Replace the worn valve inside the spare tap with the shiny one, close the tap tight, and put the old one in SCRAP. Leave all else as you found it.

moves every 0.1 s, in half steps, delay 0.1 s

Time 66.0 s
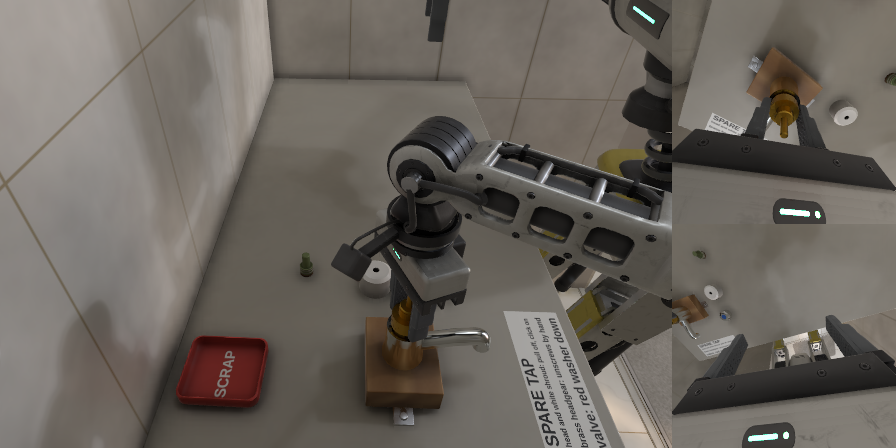C540 R536551428500600500511500599110e567509492 L521604333500600500485500599036e583552297

L499504498500604500500
L499504498501566502500
L499504498500526500500
hold
hold
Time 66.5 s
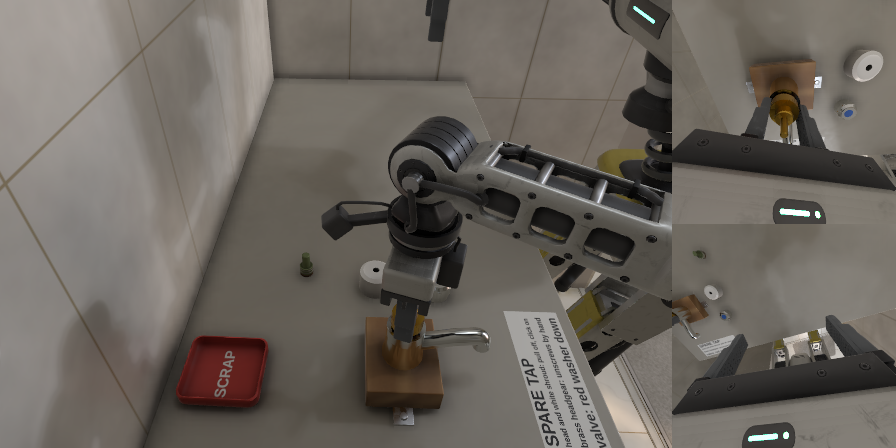C540 R536551428500600500511500599110e567509492 L521604333500600500534500594036e584552297

L499504498500496500512
L499504498502486499500
L499504498502452499500
L500500500500416500500e502496499
L501498502498398501500
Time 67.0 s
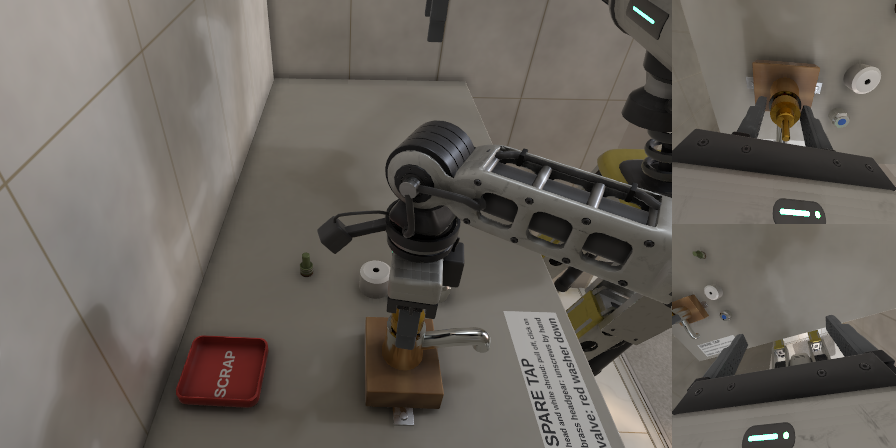C540 R536551428500600500511500599110e567509492 L521605333500600500501500600048e584552297

L500498500500394500500
L500500500499392498500
L500500500499392498500
L500500500500394500500
L500500500500394500500e503494498
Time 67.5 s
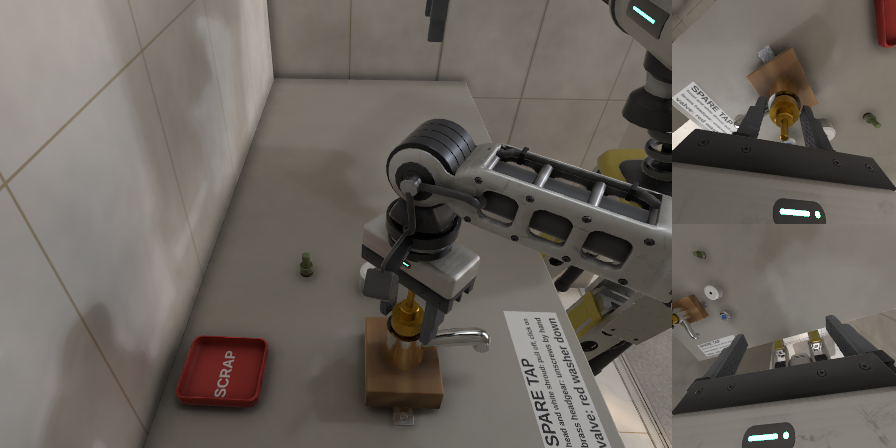C540 R536551428500600500511500599110e567509492 L521605333500600500417500556048e584552297

L500500500500394500500
L500498500499394498500
L500500500499394498500
L500500500500394500500
L500500500500394500500
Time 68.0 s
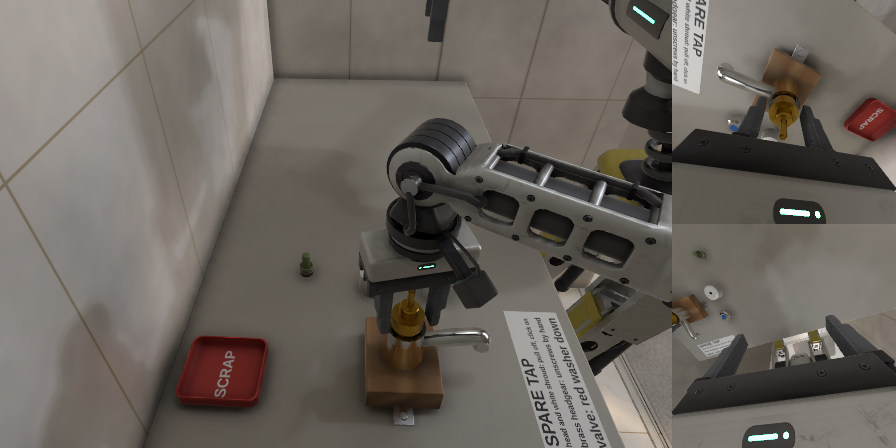C540 R536551428500600500511500599110e567509492 L521605333500600500408500462048e584552297

L500498500500392500500
L500500500500392500500
L500500500499394498500
L500500500499394498500e496494501
L500498500500394500500
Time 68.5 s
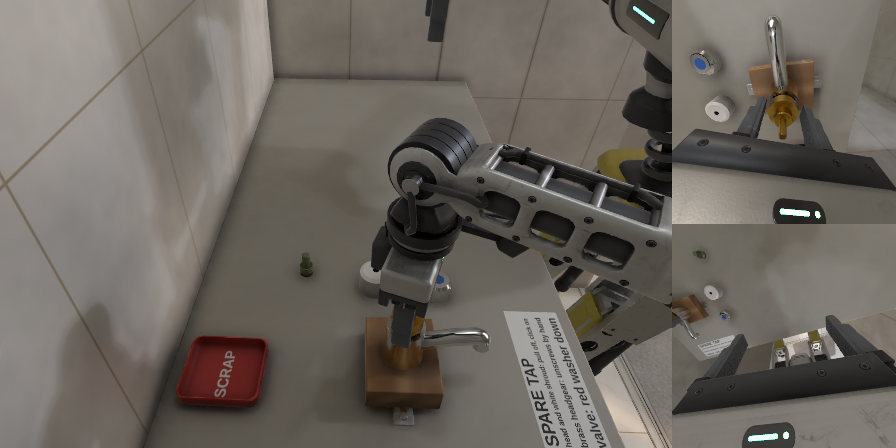C540 R536551428500600500511500599110e567509492 L521605333500600500481500402048e583552298

L500498500500394500500
L500500500500394500500
L500500500500392500500
L500500500500392500500
L500500500500394500500
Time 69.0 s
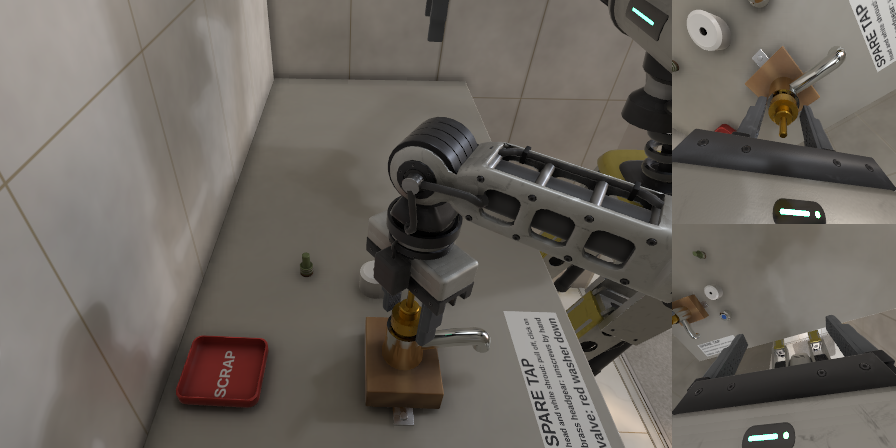C540 R536551428500600500511500599110e567510492 L521604333500600500572500430048e584552297

L500500500500402500500
L500500500499438498500
L500500500500476500500
hold
hold
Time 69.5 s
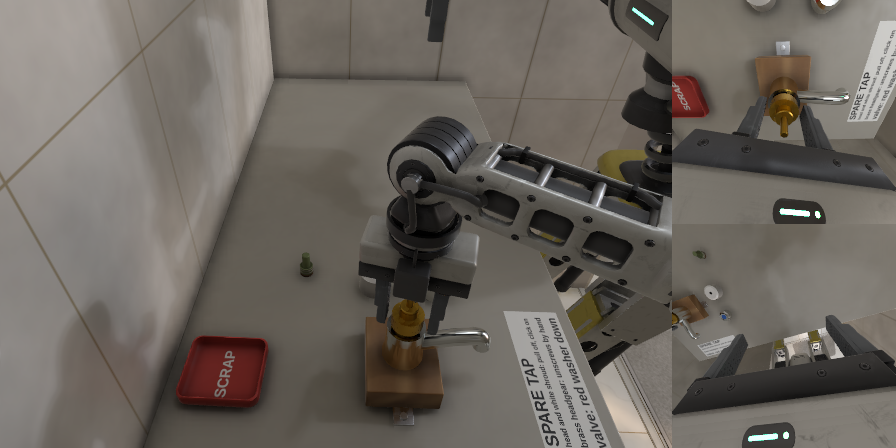C540 R536551428500600500511500599110e567510492 L521604333500600500596500471048e584553297

L500500500500504500474
L500500500500514500500
L500500500500548500500
L500500500500584500500e500496500
L500500500500604500500
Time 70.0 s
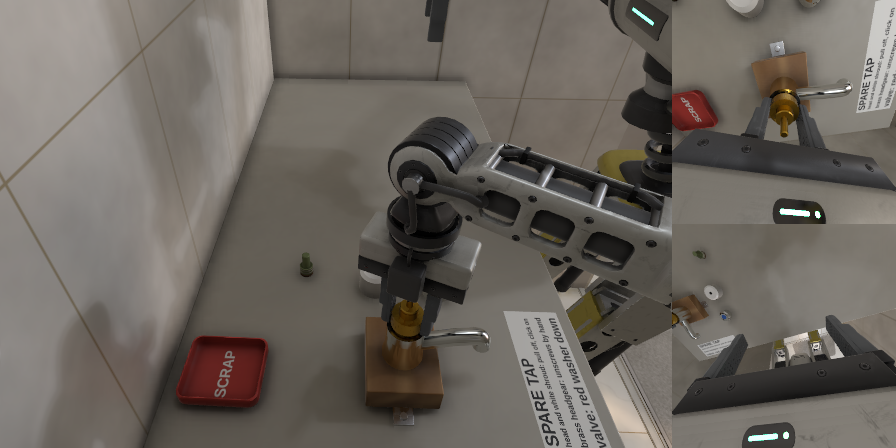C540 R536551428500600500511500599110e567509492 L521604333500600500581500441036e584553297

L503500500500608500500
L503500500500606500500
L502500499500606500500
L502500499500606500500e502496499
L502500499500606500500
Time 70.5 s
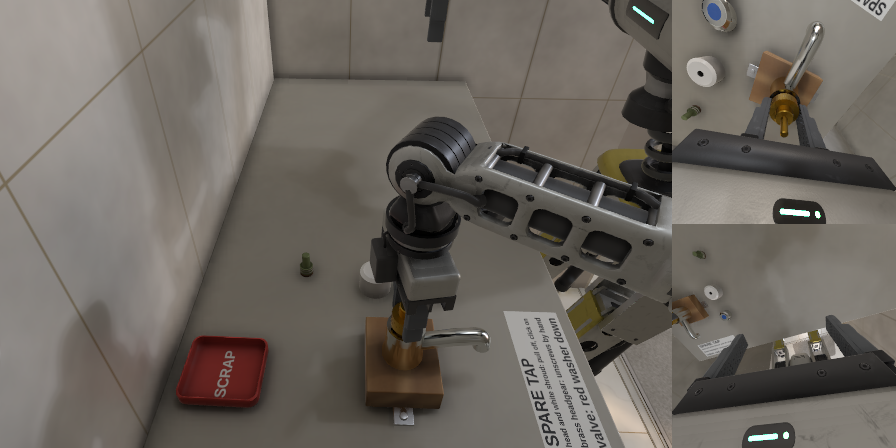C540 R536551428500600500511500599110e567509492 L521605333500600500495500400036e583552298

L502500499500606500500
L503500498500608500500
L503500498500608500500
L503500498502606499500
L502500496502606499500e503494498
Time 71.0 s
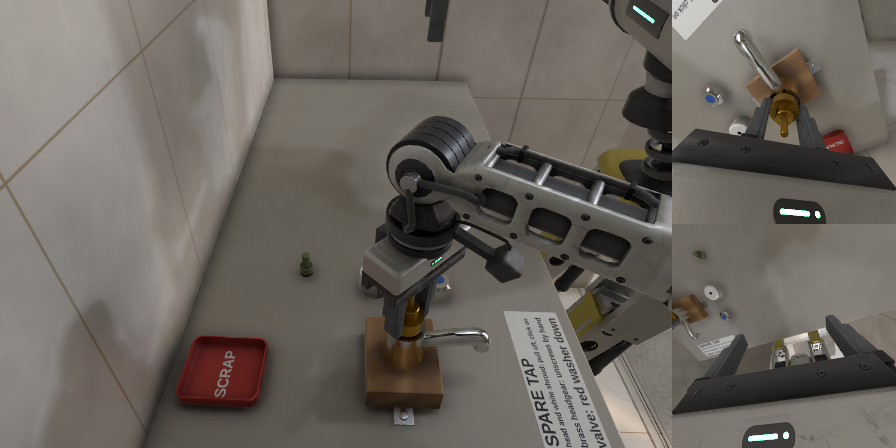C540 R536551428500600500511500599110e567509492 L521605333500600500414500449036e583553298

L502500496502606499500
L502500496502606499500
L500500497500606500500
L500500497500606500500
L500500497500606500500
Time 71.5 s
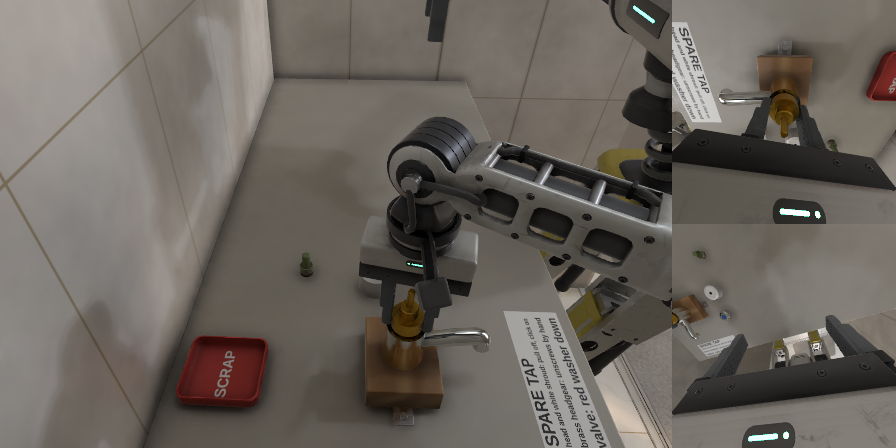C540 R536551428500600500511500599110e567509492 L521605333500600500410500544036e583552298

L500500497500606500500
L499500496500606500500e503494498
L499500496501608502500
L499500498501606502500
L499500498502606499500
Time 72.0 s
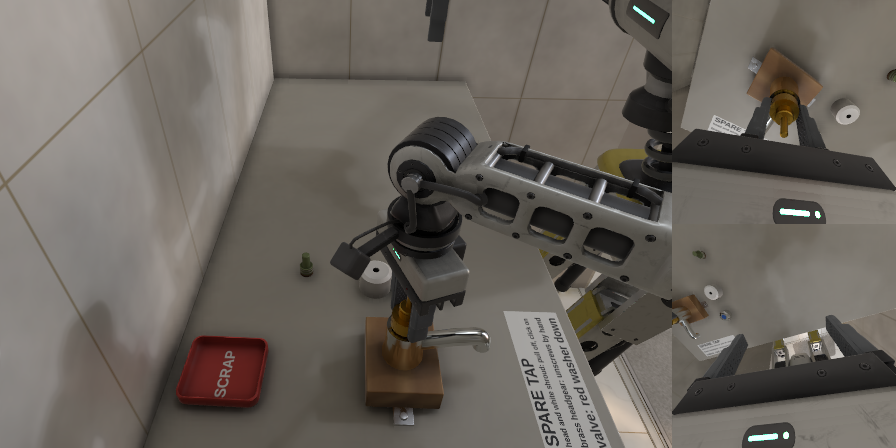C540 R536551428500600500511500599110e567509492 L521605333500600500487500599036e584552297

L499500498502600499500
L499500498501564502500
hold
hold
hold
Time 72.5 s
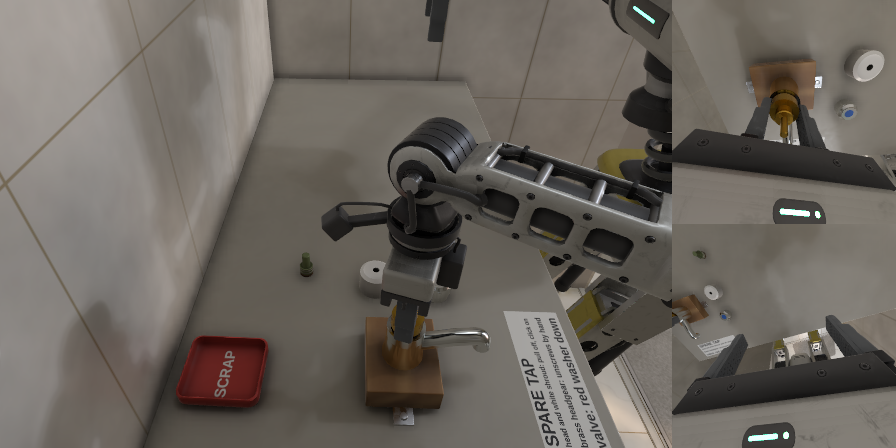C540 R536551428500600500511500599110e567509492 L521605333500600499534501594036e584552297

L499500498502496499512
L499500498502488499500
L498500501501452502500
L501500502500416500500
L500500500500400500500e502496499
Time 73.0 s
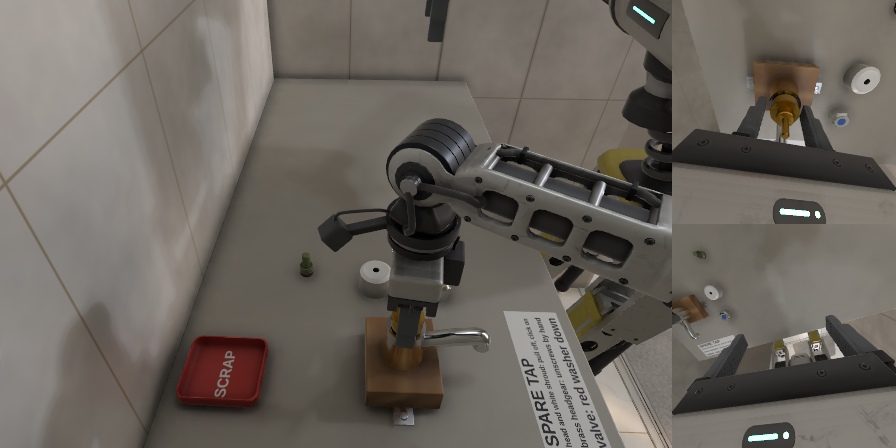C540 R536551428500600500511500599110e567509492 L521605333500600500501500600048e584552297

L500500500500396500500
L500500500500394500500
L501500502499394498500
L500500500499396498500
L500500500500396500500
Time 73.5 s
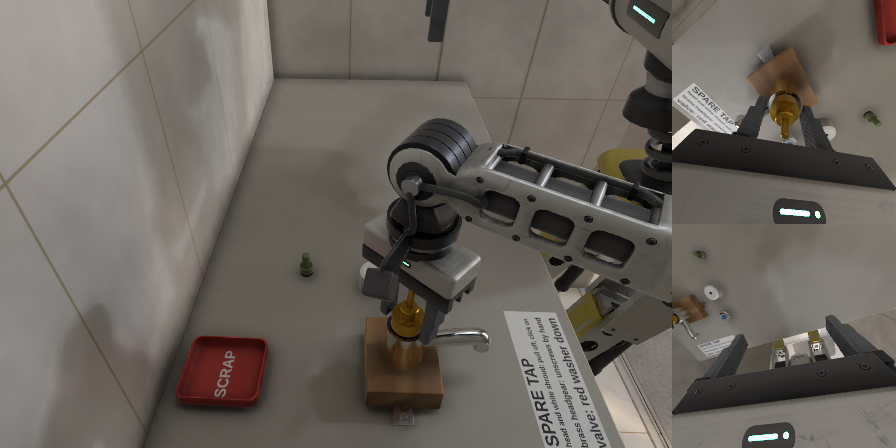C540 R536551428500600500511500599110e567509492 L521605333500600500418500557048e584552297

L500500500500396500500e502498499
L500500500499396498500
L500500500499394498500
L500500500500394500500
L500500500500396500500
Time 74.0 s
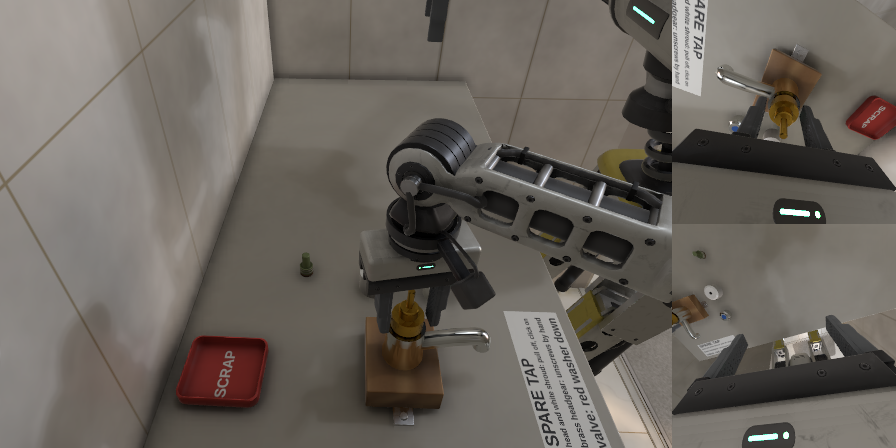C540 R536551428500600500511500599110e567509492 L521605333500600500406500465048e584552297

L500500500500396500500e502496499
L500500500499396498500
L500500500499394498500
L500500500500394500500
L500500500500396500500
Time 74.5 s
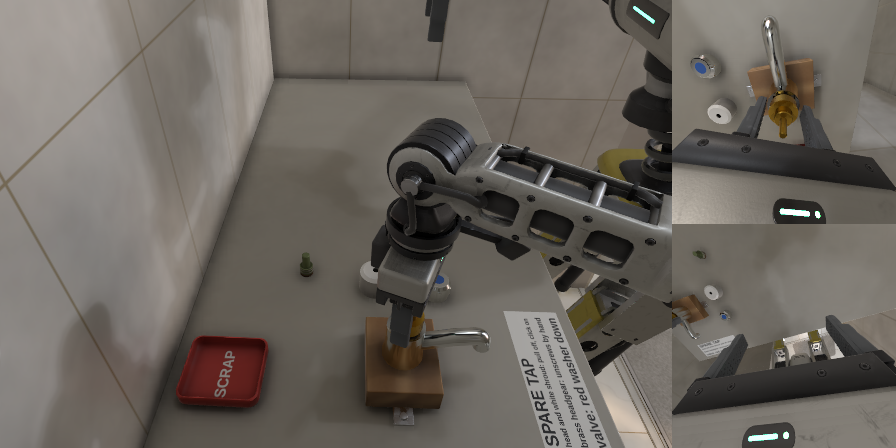C540 R536551428500600500511500599110e567509492 L521605333500600500477500403048e584552297

L500500500500396500500
L500500500500396500500
L500500500499396498500e502498499
L500500500499394498500
L498500501500394500500
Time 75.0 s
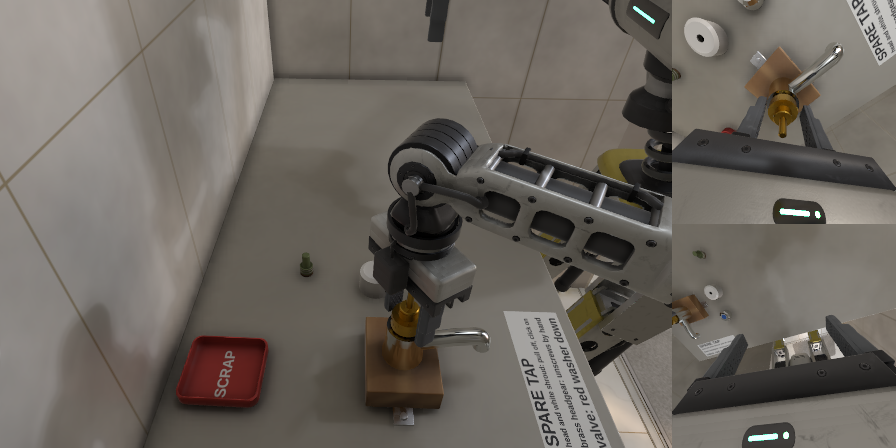C540 R536551428500600500511500599110e567509492 L521605333500600500567500426048e584553298

L500500500500402500500
L500500500500438500500
hold
hold
hold
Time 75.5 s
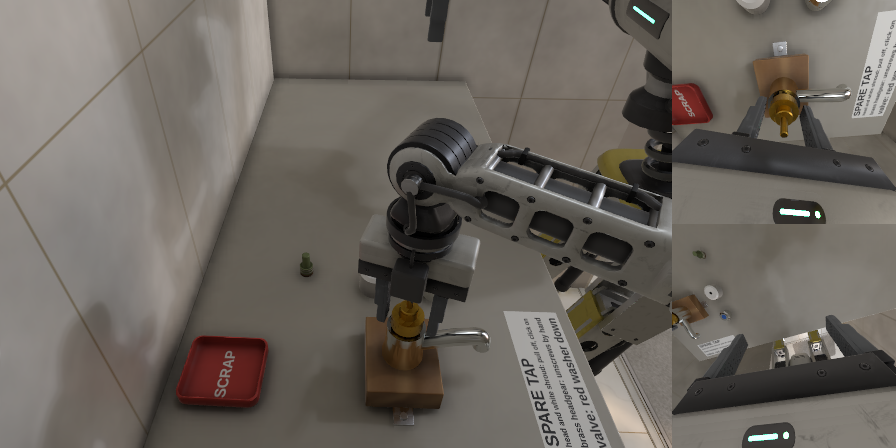C540 R536551428500600500511500599110e567509492 L521605333500600500593500464048e584553298

L500500500500504500474
L500500500500512500500
L502500499500546500500
L502500499500584500500
L502500499500602500500e502494499
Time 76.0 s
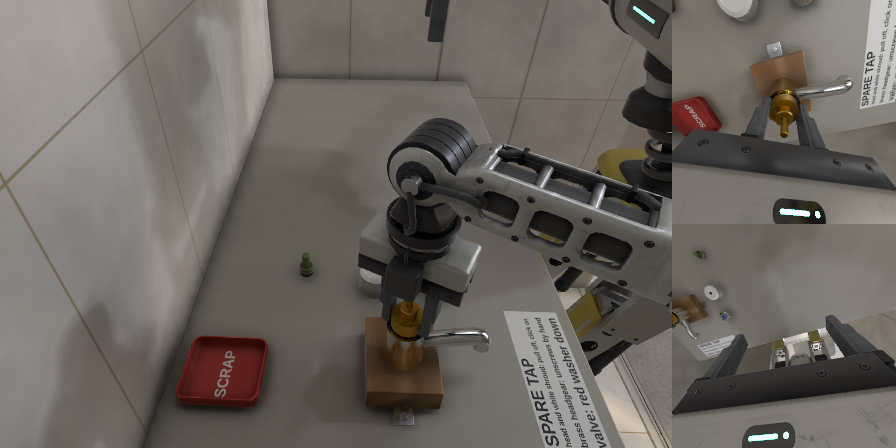C540 R536551428500600500511500599110e567509492 L521605333500600500576500435036e584553298

L502500499500604500500
L502500499500604500500
L502500499501606502500
L502500499501606502500
L502500499502604499500
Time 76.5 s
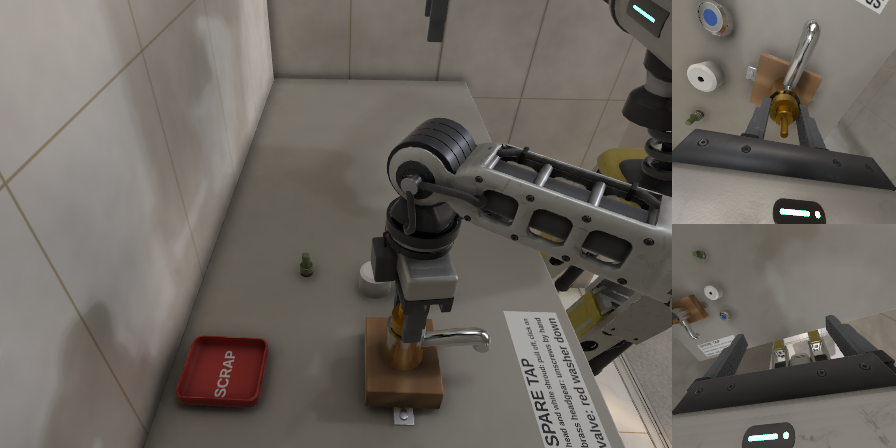C540 R536551428500600500511500599110e567509492 L521605333499600500490500401036e584553298

L502500499502604499500
L502500499502604499500e503494498
L502500499502604499500
L502500499502606499500
L500500497502606499500
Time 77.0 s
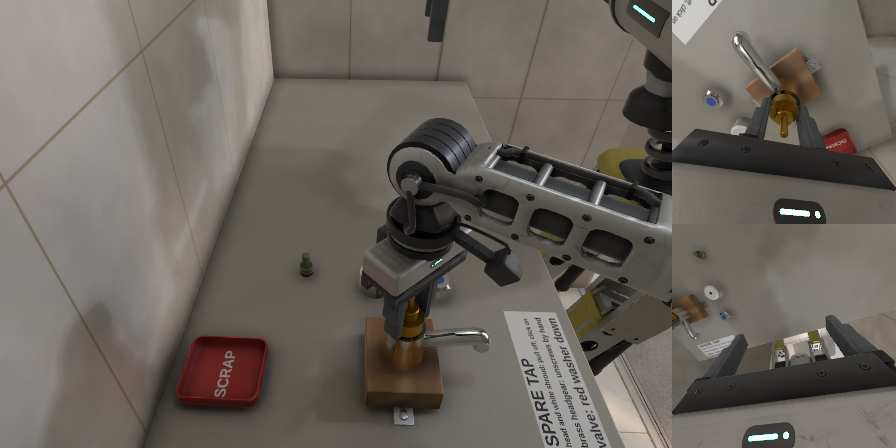C540 R536551428500600500511500599110e567509492 L521605333500600500412500452036e584552298

L500500497502604499500
L500500497500604500500
L500500497500604500500
L500500497500604500500e497492500
L500500497500604500500
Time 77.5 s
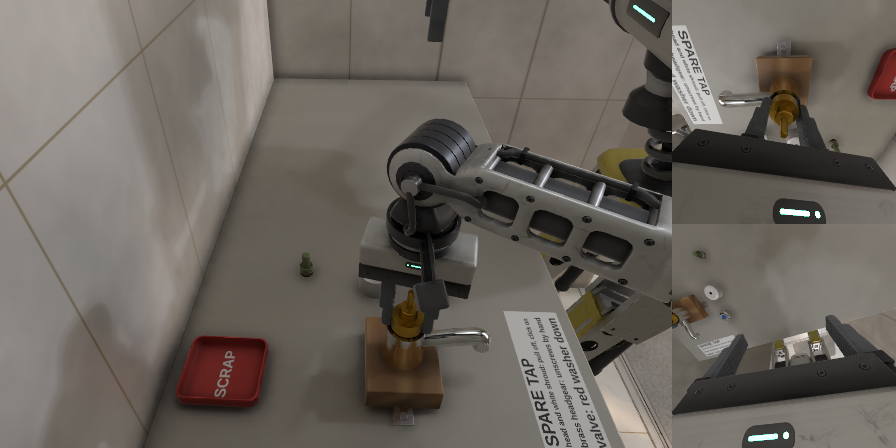C540 R536551428500600500511500599110e567509492 L521605333500600500411500545036e584552297

L500500497500606500500
L500500497500606500500
L500500497500604500500
L500500497501604502500
L499500498501604502500
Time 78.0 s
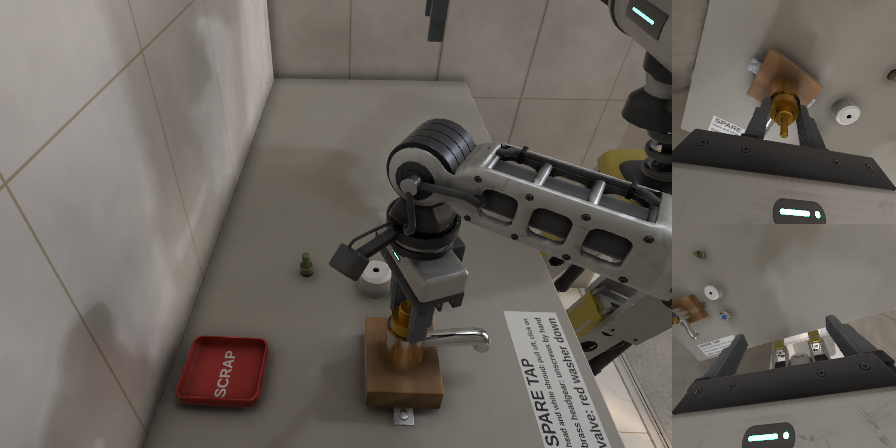C540 R536551428500600500511500599110e567509492 L521605333500600500487500599036e584552297

L499500498502598499500
L499500498502562499500
hold
L499500498501504502500
hold
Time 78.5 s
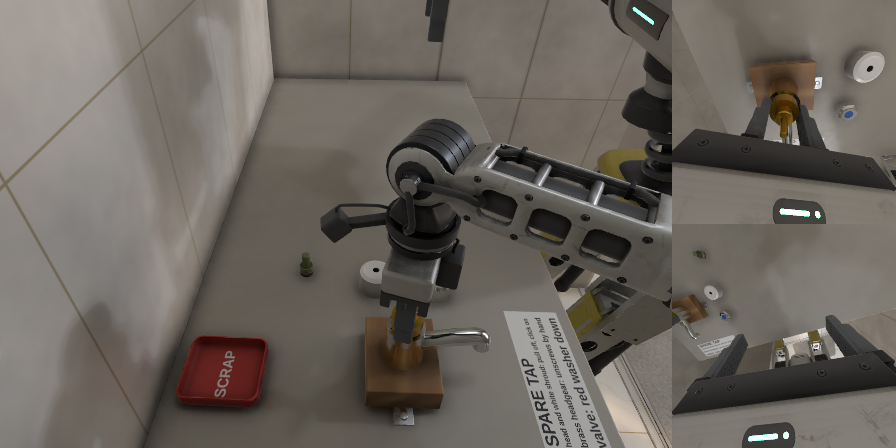C540 R536551428500600500511500599110e567509492 L521605333500600500534500594036e583552297

hold
L499500498502496499512
L499500498502486499500
L500500500500448500500
L501500502500410500500e502494499
